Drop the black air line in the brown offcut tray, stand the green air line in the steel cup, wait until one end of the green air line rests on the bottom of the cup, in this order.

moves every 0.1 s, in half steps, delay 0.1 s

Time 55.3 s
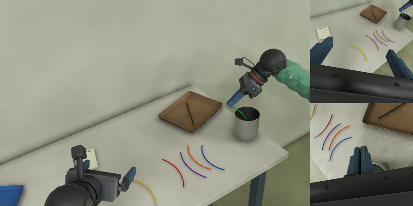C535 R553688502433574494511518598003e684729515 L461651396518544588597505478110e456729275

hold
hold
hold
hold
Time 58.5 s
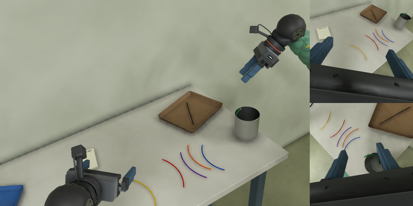C535 R563657500433574494511518598060e680710525 L461651396518544588597505478110e456729275

hold
hold
hold
hold
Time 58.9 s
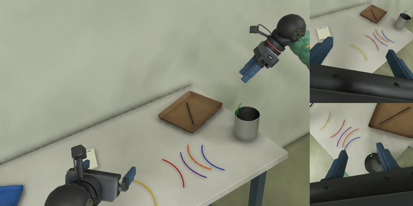C535 R563657500433574494511518598060e680710525 L461651396518544588597505478110e456729275

hold
hold
hold
hold
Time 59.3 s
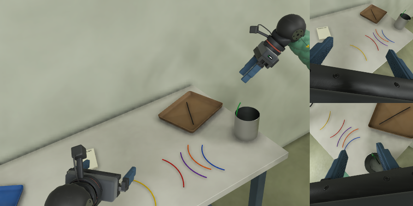C535 R563657500433574494511518598060e680710525 L461651396518544588597505478110e456729275

hold
hold
hold
hold
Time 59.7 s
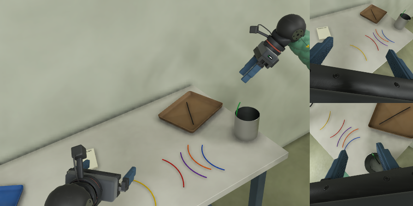C535 R563657500433574494511518598060e680710525 L461651396518544588597505478110e456729275

hold
hold
hold
hold
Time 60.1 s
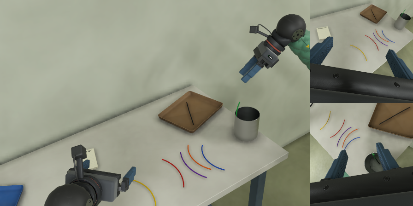C535 R563657500433574494511518598060e680710525 L461651396518544588597505478110e456729275

hold
hold
hold
hold
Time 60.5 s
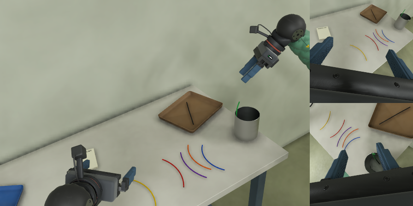C535 R563657500433574494511518598060e680710525 L461651396518544588597505478110e456729275

hold
hold
hold
hold
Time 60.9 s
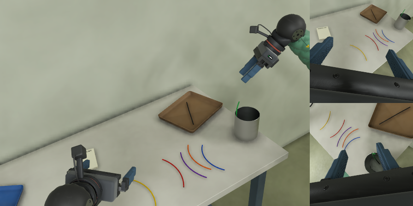C535 R563657500433574494511518598060e680710525 L461651396518544588597505478110e456729275

done
